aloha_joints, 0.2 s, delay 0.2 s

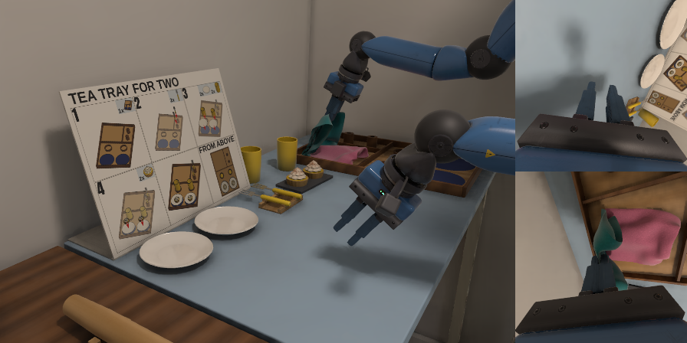R joints 17 28 71 3 -76 -99, 664 -383 128, 39 -6 -92, -91 13 -39, 3. L joints 2 -19 112 7 -59 -102, 440 204 67, 56 -9 -82, 81 -12 57, 22. Torso joints 742. Base. Camera 278 885 411, 42 -85 -33, -90 -44 0
[0.031, -0.337, 1.960, 0.121, -1.028, -1.783, 0.23, 0.301, 0.484, 1.239, 0.059, -1.326, -1.732, 0.03, 0.742, 0.000, 0.000, 0.000]

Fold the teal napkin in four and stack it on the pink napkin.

[0.031, -0.338, 1.961, 0.120, -1.027, -1.783, 0.23, 0.337, 0.202, 1.465, 0.110, -1.129, -1.784, 0.05, 0.742, 0.000, 0.000, 0.000]
